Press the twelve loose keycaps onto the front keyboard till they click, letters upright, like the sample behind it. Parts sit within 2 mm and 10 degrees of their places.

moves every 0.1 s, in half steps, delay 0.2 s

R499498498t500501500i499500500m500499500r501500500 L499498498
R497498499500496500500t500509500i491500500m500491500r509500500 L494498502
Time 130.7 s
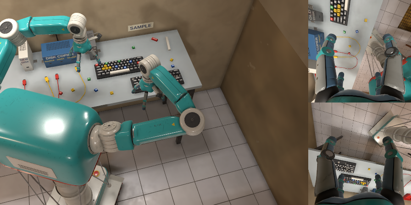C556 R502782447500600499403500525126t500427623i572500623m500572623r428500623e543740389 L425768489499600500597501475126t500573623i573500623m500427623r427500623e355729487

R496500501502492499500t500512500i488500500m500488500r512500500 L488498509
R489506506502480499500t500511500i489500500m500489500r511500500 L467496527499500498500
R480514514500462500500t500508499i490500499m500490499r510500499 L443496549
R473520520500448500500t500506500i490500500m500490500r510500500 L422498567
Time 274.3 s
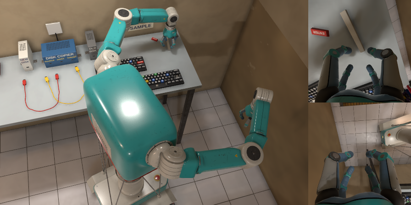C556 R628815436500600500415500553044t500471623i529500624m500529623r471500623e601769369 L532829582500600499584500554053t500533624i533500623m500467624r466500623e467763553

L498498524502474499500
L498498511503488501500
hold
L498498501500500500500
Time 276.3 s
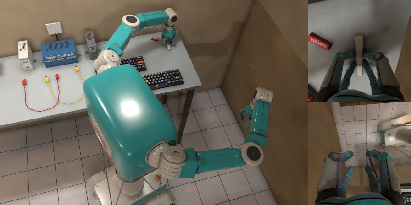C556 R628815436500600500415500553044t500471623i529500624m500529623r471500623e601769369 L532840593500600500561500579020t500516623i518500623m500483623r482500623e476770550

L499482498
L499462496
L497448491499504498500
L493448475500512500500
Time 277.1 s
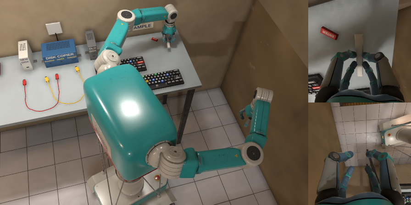C556 R628815436500600500415500553044t500471623i529500624m500529623r471500623e601769369 L531830587500600500569500573020t500516623i518500623m500483623r482500623e468764553

L477498374500558500500
L477496374499560498500
L475498375498560501500
L475498375498558501500
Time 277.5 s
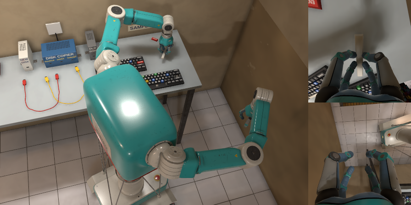C556 R628815436500600500415500553044t500471623i529500624m500529623r471500623e601769369 L526829562500600501592500540020t500516623i518500623m500483623r482500623e456759554

L475498375500558500500
L475496375500558500500m501508497r505500498
L477496380498556501500m501508497
L478498389498552501500m501508497
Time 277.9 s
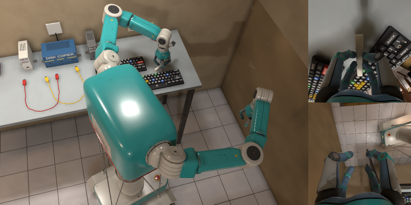C556 R628815436500600500415500553044t500471623i529500624m500529623r471500623e601769369 L520830535500600501600500496020t500516623i518500623m500483623r482500623e453758554

L481498409500542500500m501508497
L488498432500532500500m501508497e533510498
L491500459500520500500m501508497e526504497
L495504481m501508497
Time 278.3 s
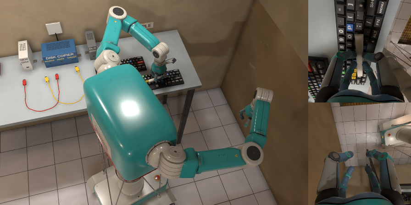C556 R628815436500600500415500553044t500471623i529500624m500529623r471500623e601769369 L516829511500600500591500459020t500516623i518500623m500483623r482500623e459761554

L497508492498502501500m501508497
L499510496m501508497
L500508500m501508497
L500504500m501508497
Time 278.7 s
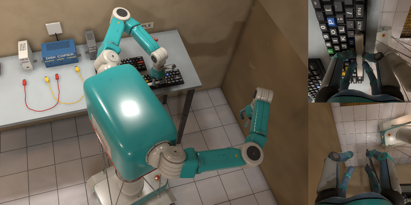C556 R628815436500600500415500553044t500471623i529500624m500529623r471500623e601769369 L515831506500600500587500451020t500516623i518500623m500483624r482500623e463762554

Lm502508497
Lm502508496
Lm502508496
Lm502508496r504500499
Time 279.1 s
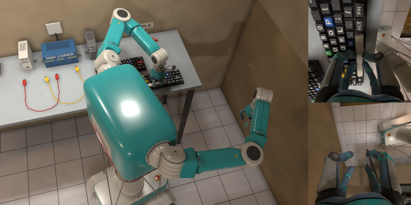C556 R628815436500600500415500553044t500471623i529500624m500529623r471500623e601769369 L515832506500600500587500451019t500516623i518500623m500483624r482500623e463763554

Lm502508497
L500498500502502499500m502508497
Lm502507497
L500500500500502500500m502508496
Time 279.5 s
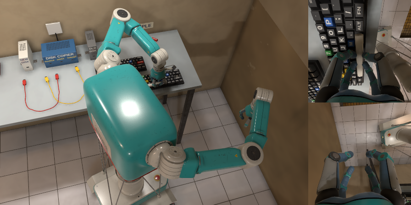C556 R628815436500600500415500553044t500471623i529500624m500529623r471500623e601769369 L515832505500600500587500451019t500516623i518500623m500483623r482500623e463763554

L500502500m502508496
Lm502507496
Lm502507496
Lm502507497
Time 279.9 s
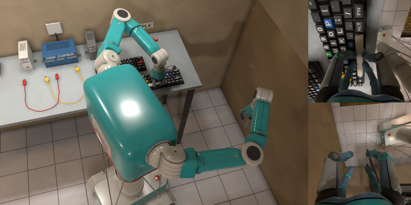C556 R628815436500600500415500553044t500471623i529500624m500529623r471500623e601769369 L515833506500600500586500449019t500516623i518500623m500483623r482500623e464764553

Lm502507497
Lt500496498i495500498m501505498r503500499
Lt500499499i498500499m500502499r501500499
Lt500501500i501500500m500499500r499500500
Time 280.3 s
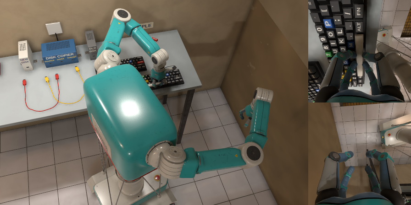C556 R628815436500600500415500553044t500471623i529500624m500529623r471500623e601769369 L515833506500600500586500449019t500516623i518500623m500483623r482500623e464764553

Lt500502500i502500500m500498500r498500500
Lt500503500i503500500m500496500r496500500
Lt500504500i504500500m500496500r495500500
Lr497500500
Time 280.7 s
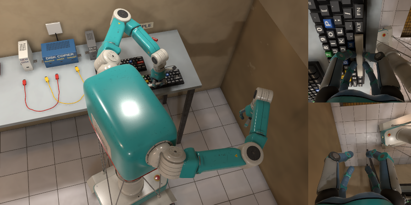C556 R628815436500600500415500553044t500471623i529500624m500529623r471500623e601769369 L515833506500600500586500449022t500518623i519500623m500482623r481500623e464764553

Lt500503500i502500500
hold
Lm500499500
hold
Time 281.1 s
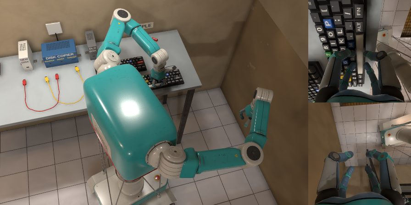C556 R628815436500600500415500553044t500471623i529500624m500529623r471500623e601769369 L515833506500600500586500449030t500522623i523500623m500478623r477500623e464764553

hold
L497496497t500495500i495500500m500505500r505500500
L495492498
Lt500495500i495500500m500505500r505500500
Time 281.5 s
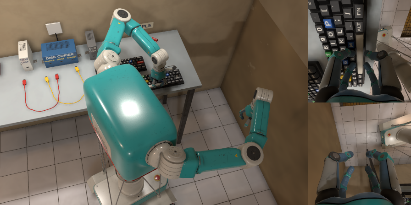C556 R628815436500600500415500553044t500471623i529500624m500529623r471500623e601769369 L515833506500600500586500449032t500523623i523500623m500478623r477500623e464764553

L497494499t500495500i495500500m500505500r506500500
Lt500495500i495500500m500505500r506500500
Lt500495500i495500500m500505500r506500500
Lt500495500i494500500m500506500r506500500
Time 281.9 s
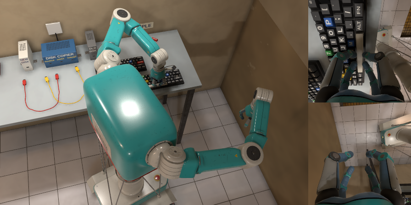C556 R628815436500600500415500553044t500471623i529500624m500529623r471500623e601769369 L515832506500600500586500449020t500517623i518500623m500483623r482500623e463763554

Lt500495500i494500500m500506500r506500500
Lt500495500i494500500m500506500r506500500
Lt500495499i494500499m500506499r506500499
L500500500t500495499i494500499m500506499r507500499
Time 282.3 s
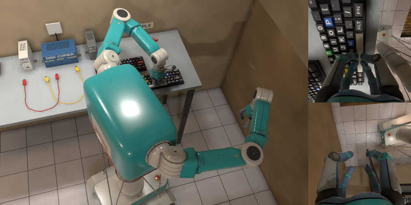C556 R628815436500600500415500553044t500471623i529500624m500529623r471500623e601769369 L515832506500600500586500449008t500511623i512500624m500489624r489500624e463763554

L500504500i496500499m500503499r503500499
L497510499t500496498i493500496m500507496r508500496
L497514499t500495498i492500496m500508496r508500496
L497520499
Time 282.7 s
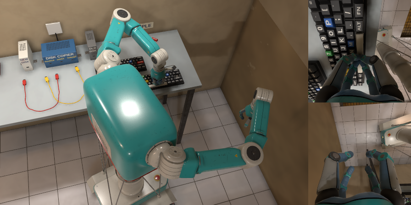C556 R628815436500600500415500553044t500471623i529500624m500529623r471500623e601769369 L515833506500600500586500449002t500507624i508500624m500492624r493500624e463763553

L498524501t500492496i488500494m500512494r512500494
L500526500t500484490i477500485m500523485r523500485
L500528500t500477483i468500474m500532474r532500474
L498528501
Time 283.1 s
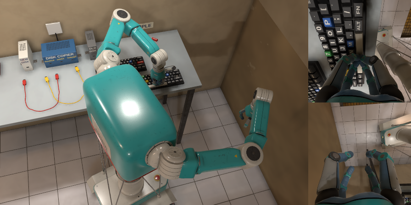C556 R627814436500600500415500553044t500471623i529500624m500529623r471500623e601769369 L515833505500600501586500449000t500507624i507500624m500493623r493500624e463764553

L498528501t500479484i470500475m500530475
hold
L498528501498500501500
hold
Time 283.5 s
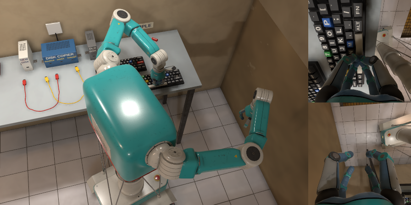C556 R627814435500600500415500553044t500471623i529500624m500529623r471500623e601769369 L515833505500600501586500449000t500505623i506500623m500495623r494500623e463764553

L498526501t500480485i471500476m500529476r530500476
L498512501t500490492i482500486m500517486r518500486
L499498503t500512499i507500498m500492498r493500498
L498484511500496500500t500525501i526500501m500474501r474500501
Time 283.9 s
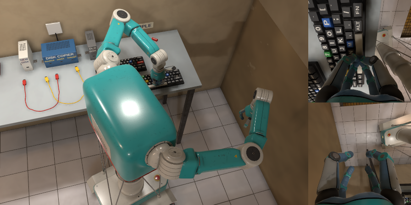C556 R627814435500600500415500553044t500471623i529500624m500529623r471500623e601769369 L515833505501600500586500449000t500505622i506500623m500495622r494500623e463764553

L498470522500492500500t500526501i527500501m500473501r473500501
L496476553500484500500i522500502m500478502r478500502
L496490587500476500500t500508500
L496496610500470500500
